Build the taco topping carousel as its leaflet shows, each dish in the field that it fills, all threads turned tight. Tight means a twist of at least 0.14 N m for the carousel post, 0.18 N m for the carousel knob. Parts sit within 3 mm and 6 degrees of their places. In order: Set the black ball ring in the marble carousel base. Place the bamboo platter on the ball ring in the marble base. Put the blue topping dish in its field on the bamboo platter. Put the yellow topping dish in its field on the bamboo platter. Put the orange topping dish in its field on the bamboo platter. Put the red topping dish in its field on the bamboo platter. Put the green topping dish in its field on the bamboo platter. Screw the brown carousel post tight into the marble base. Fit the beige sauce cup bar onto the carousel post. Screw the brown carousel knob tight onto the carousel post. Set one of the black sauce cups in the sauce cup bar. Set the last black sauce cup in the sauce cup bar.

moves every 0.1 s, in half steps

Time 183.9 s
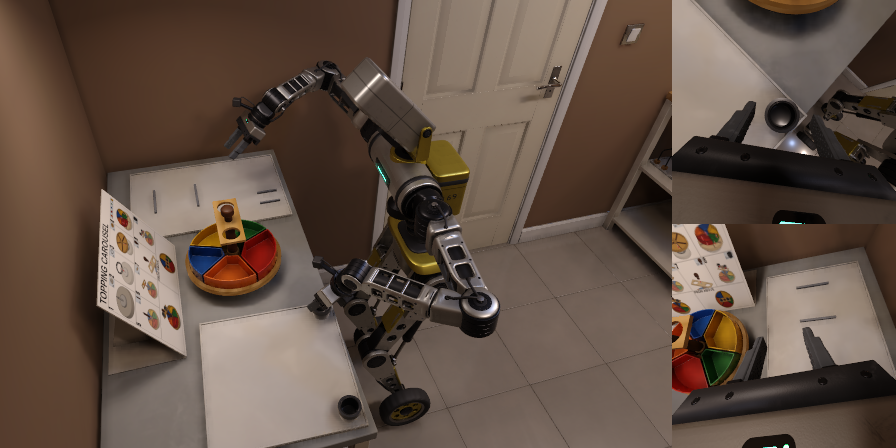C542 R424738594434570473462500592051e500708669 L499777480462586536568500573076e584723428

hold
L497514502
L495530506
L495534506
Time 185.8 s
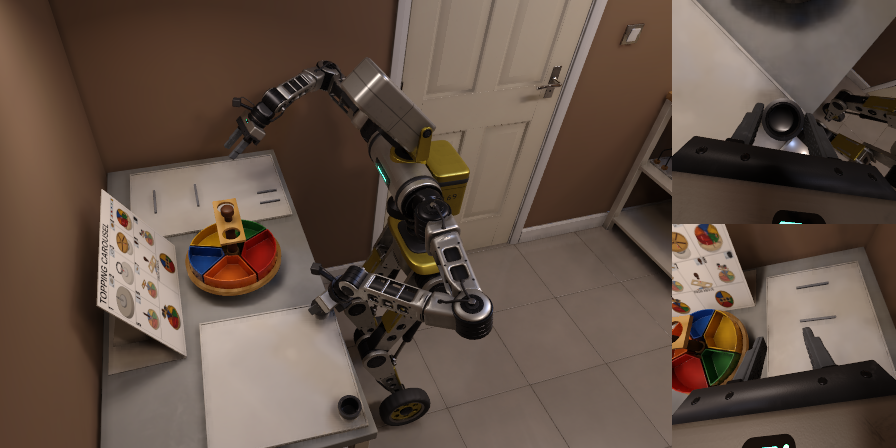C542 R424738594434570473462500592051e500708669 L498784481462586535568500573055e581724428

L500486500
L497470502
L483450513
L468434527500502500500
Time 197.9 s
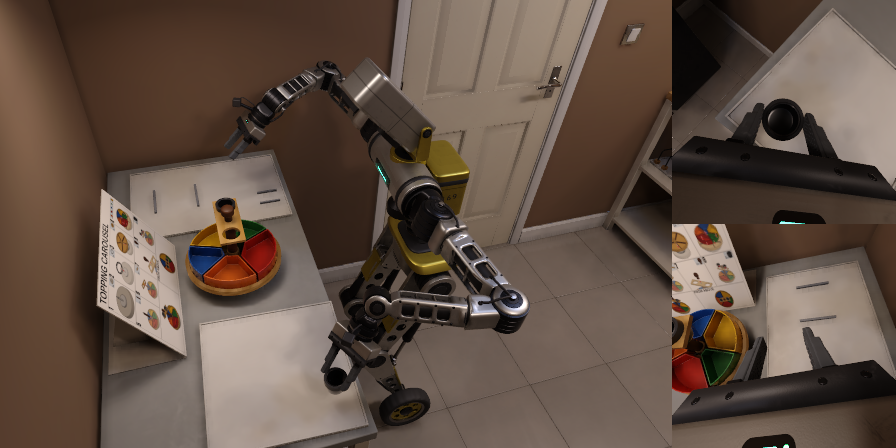C542 R424738594434570473462500592051e500708669 L505770418457582462433500575055e601728434

L435454583500534500500
L434456584500534500500
L434456584500534500500
L435456586500534500500
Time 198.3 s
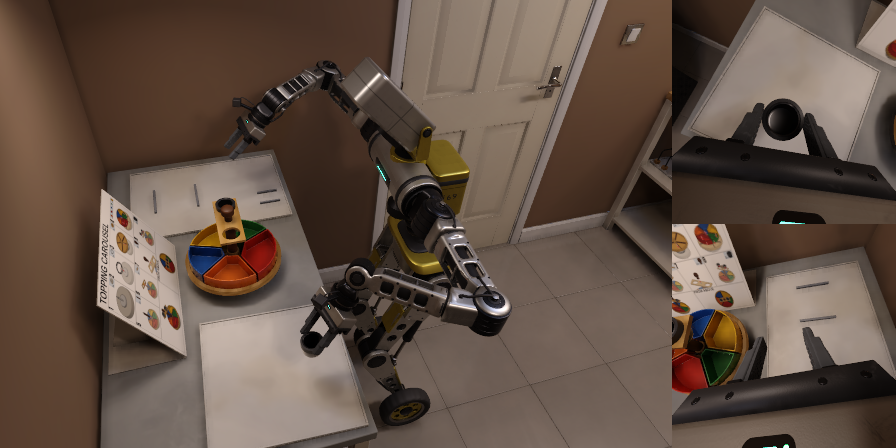C542 R424738594434570473462500592051e500708669 L491760436449582474455500589055e588723429

L435456586500534500500
L436456584500534500500
L436458584501536502500
L436456584501536502500e421462505
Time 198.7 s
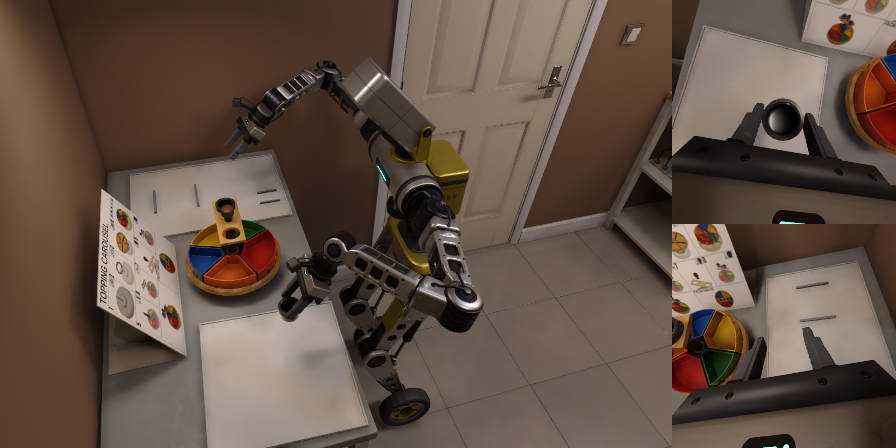C542 R424738594434570473462500593051e500708669 L476751455444582489481500598055e570717427

L436456584500534500500e422456510
L436456584500534500500
L436456584501534502500
L439456585501534502500
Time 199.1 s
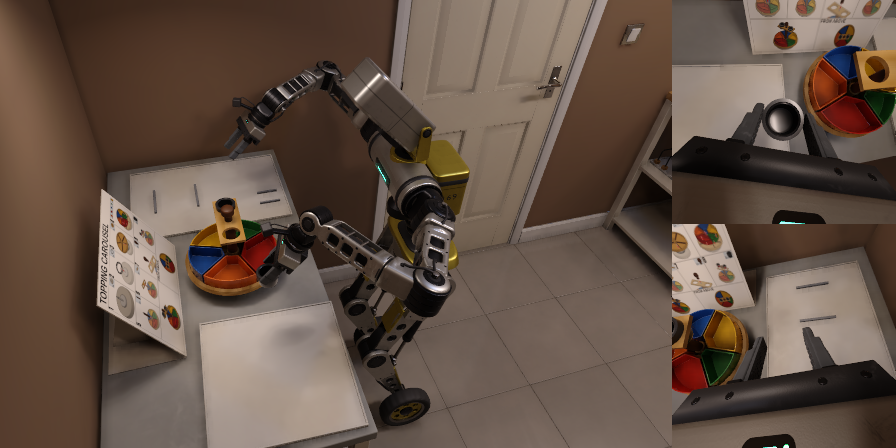C542 R424738594434570473462500593051e500708669 L462741474443582504507500600055e552708431

L439456585500534500500
L436456584500532500500
L436458584500530503500
L439462585500530503500
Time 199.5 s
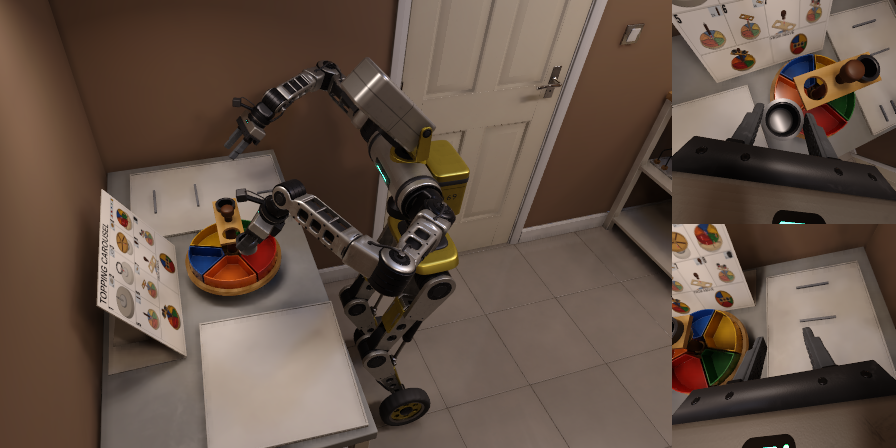C542 R424738594434570473462500593051e500708669 L448731493446582518532500595055e533702440

L441470584500530500500e430480557
L450492569500522500500e444490548
L462514549501512502500e461500535
L480526526e481510515
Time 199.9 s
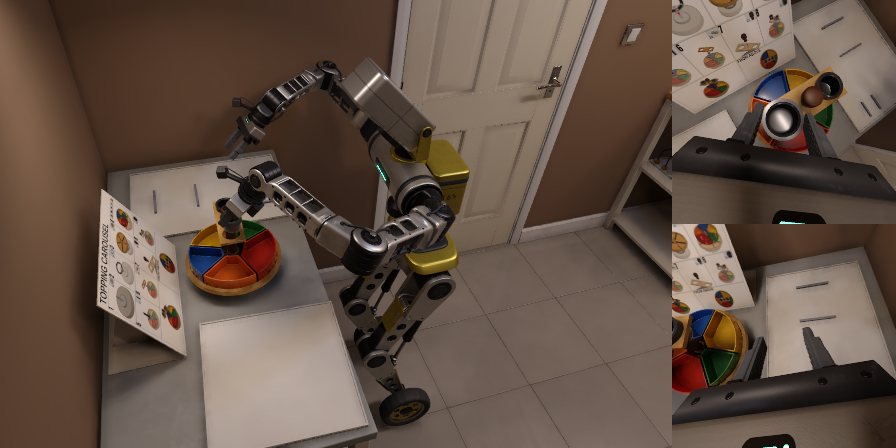C542 R424738594434570473462500592051e500708669 L437729509450582527548500588055e521700451

L493528508
L500518500
hold
hold
hold
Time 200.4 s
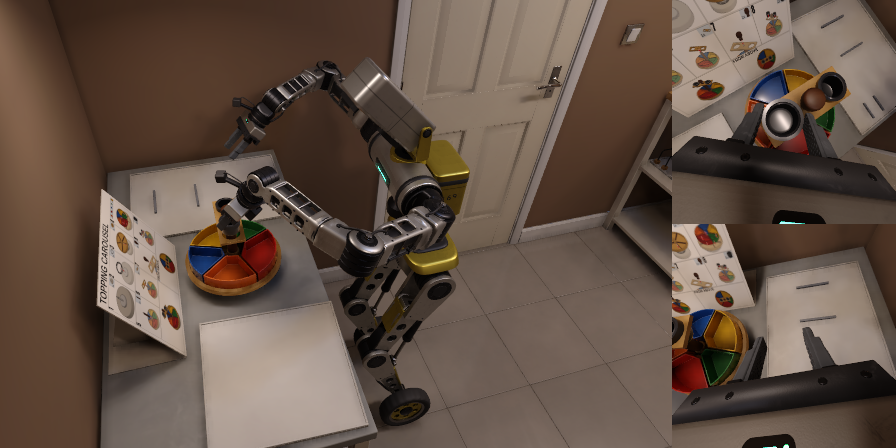C542 R424738594434570473462500592051e500708669 L436733510449582528548500588055e520701451

hold
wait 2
L500506503497500500500
L501514504
L500520503
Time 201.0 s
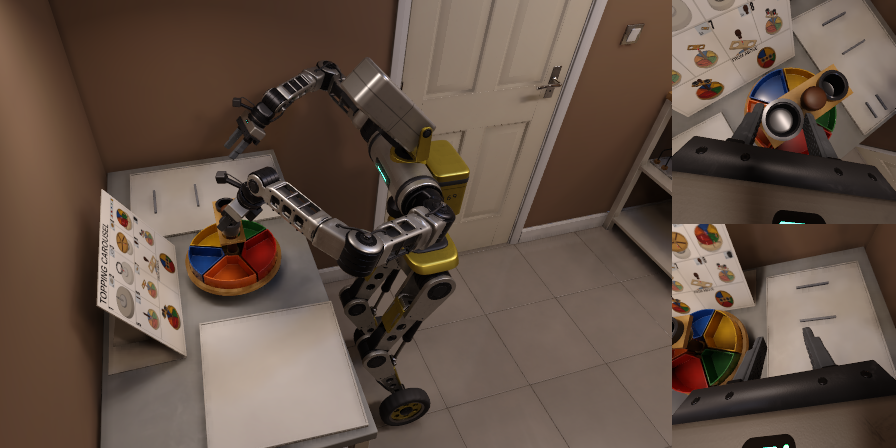C542 R424738594434570473462500592051e500708669 L436735511449582527548501588055e519702451

L500522500
L502526499
L500528500
L500524500
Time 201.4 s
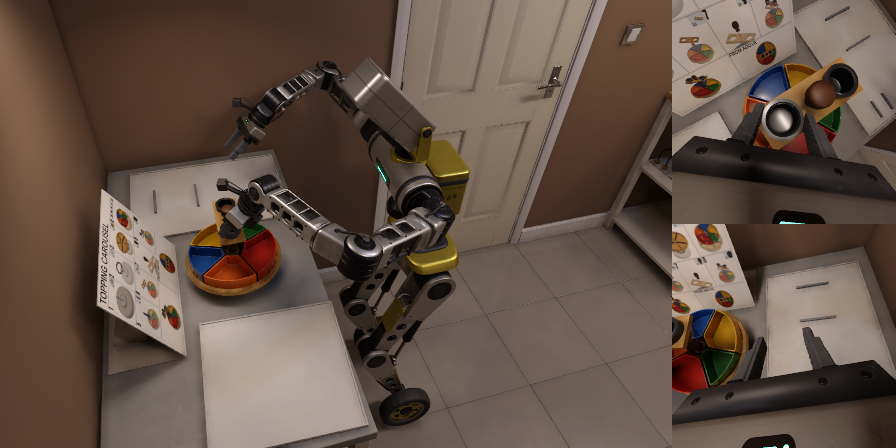C542 R424738594434570473462500592051e500708669 L436741510449582527548501588055e519704450

L500516500
L500508500
hold
hold
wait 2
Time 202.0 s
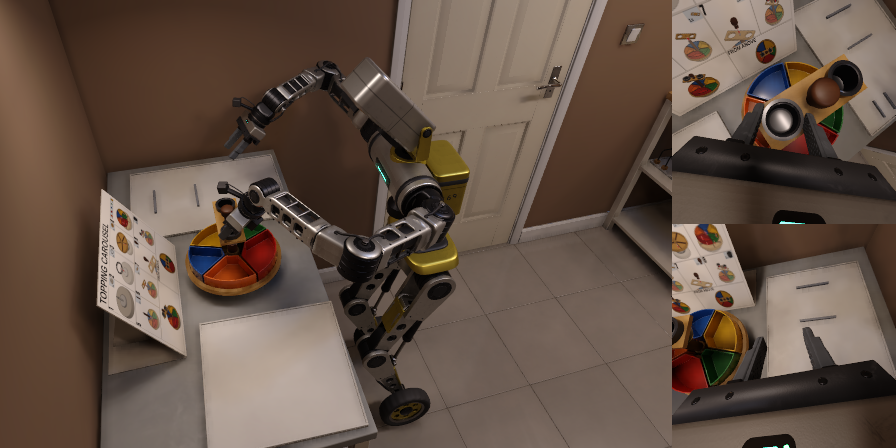C542 R424738594434570473462500592051e500708669 L436742510449582527548501588055e519705450

L500500500500500500510
hold
hold
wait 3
L500486500
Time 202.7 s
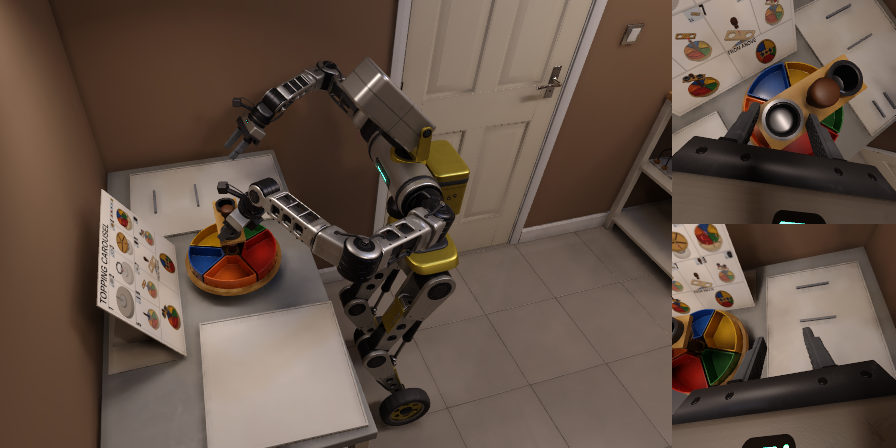C542 R424738594434570473462500592051e500708669 L436742510449582527548501588065e519705450

L500470497
L505450491501492502500
L511440479502484503500
L521450459502478506500
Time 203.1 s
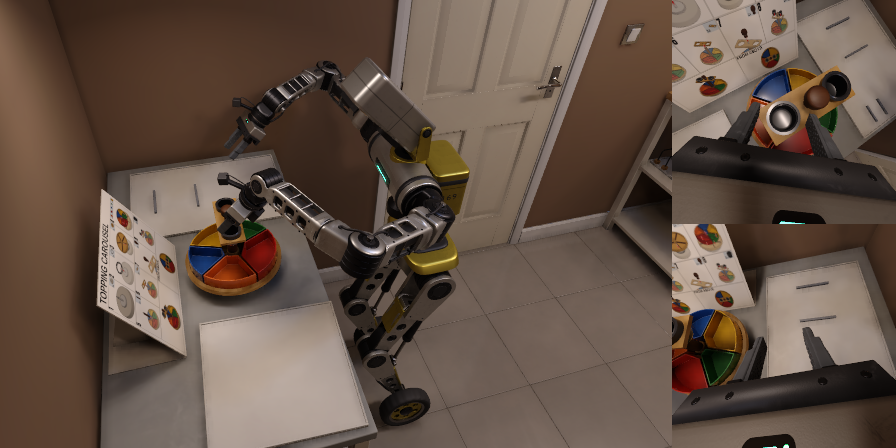C542 R424738594434570473462500592051e500708669 L437733508447581524542500591065e521701449

L531468438503472508500
L538488425503468508500e561496455
L542502420502466509500e567500456
L545514415502464509500
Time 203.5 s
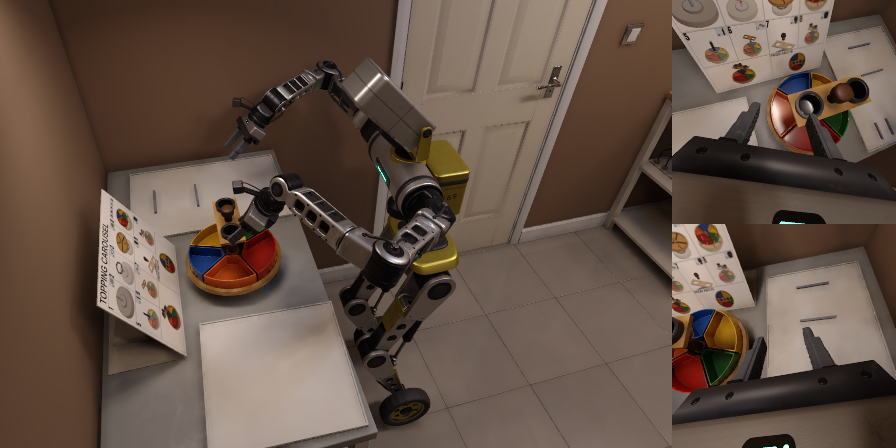C542 R424738594434570473462500592051e500708669 L445729492437577512520501598065e534700440

L549522409502466509500
L551526405502468509500
L551526405500468510500
L547524413499470508500
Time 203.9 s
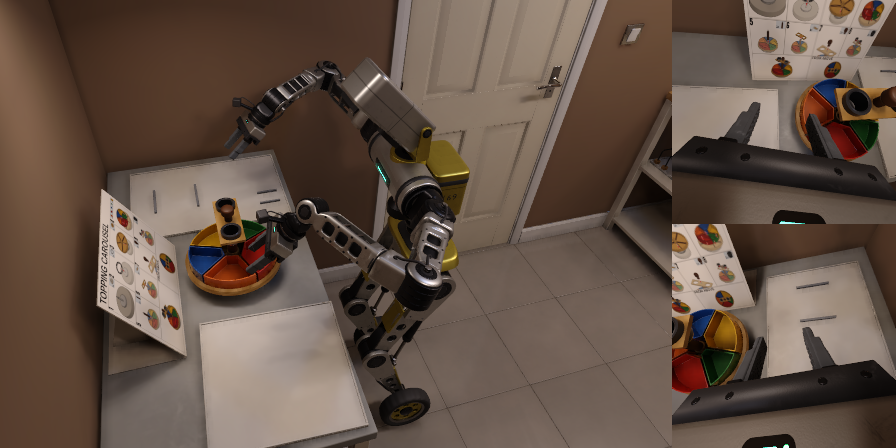C542 R424738594434570473462500592051e500709669 L457734472430572495494500600065e552707431

L539520427499476506500
L531516446500486503500
L522514463
L511508481
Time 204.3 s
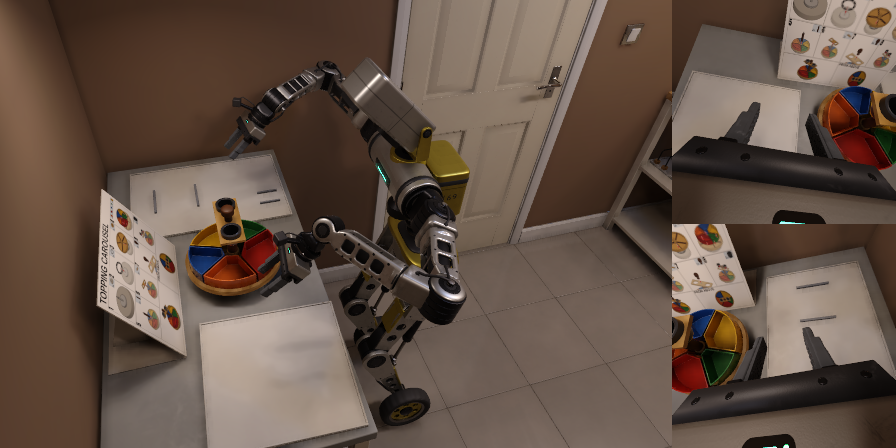C542 R424738594434570473462500592051e500709669 L464738459429569487482500598065e563712428

hold
hold
hold
hold
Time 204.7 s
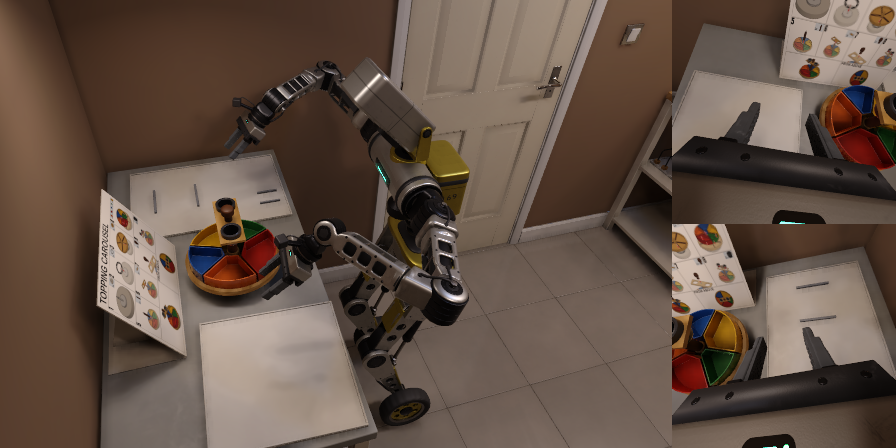C542 R424738594434570473462500592051e500709669 L464738458429570487482500598065e564713428

hold
hold
hold
hold
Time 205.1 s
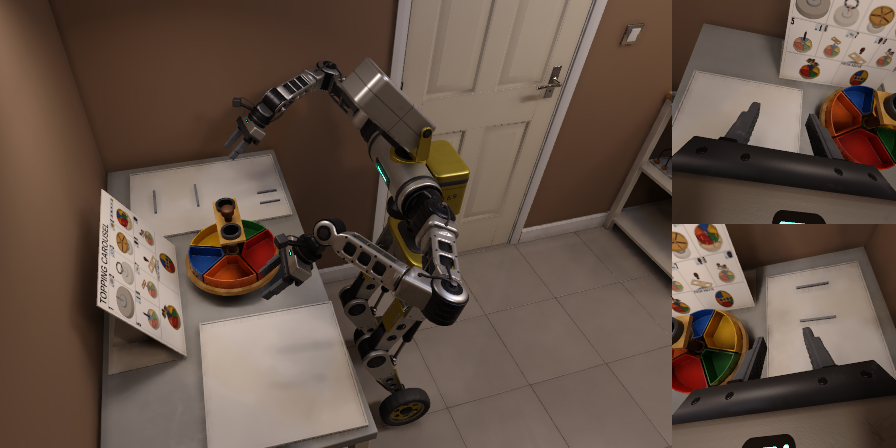C542 R424738594434570473462500592051e500709669 L464738458429570487482500598065e563713428

done
